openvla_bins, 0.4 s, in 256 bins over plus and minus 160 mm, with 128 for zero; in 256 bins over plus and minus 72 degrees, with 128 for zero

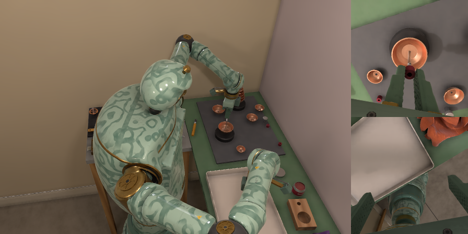R 252 283 1011, 0 72 69, -19 68 -71, 110. L 255 -12 1468, 0 72 70, 35 -65 67, 15. Base. Camera 1168, 0 -72 -69

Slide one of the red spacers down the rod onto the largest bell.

128 128 128 128 128 128 255 128 131 131 128 128 128 25 128 128 128
